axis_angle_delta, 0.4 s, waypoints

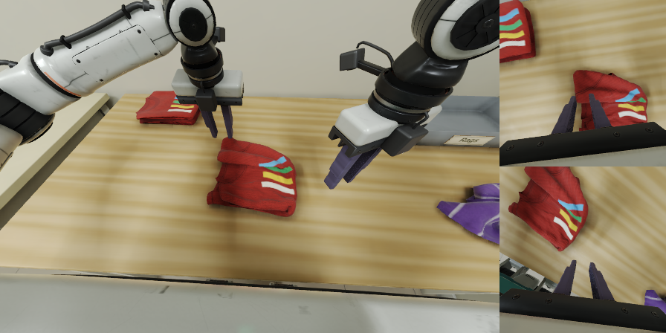R 346 -171 143, 0 0 -100, 41 -91 0, 32. L 494 97 125, 19 -2 -98, -3 -100 1, 32. Base. Head 3 53. Camera 144 4 436, 60 3 -80, 5 -100 0

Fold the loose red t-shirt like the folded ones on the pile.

right position: -0.2 0.9 -0.1; rotation: 0.00 -0.02 -1.00 4.0
left position: 0.7 3.2 -0.1; rotation: 0.07 0.93 0.37 5.2
head: 0.1 -0.1
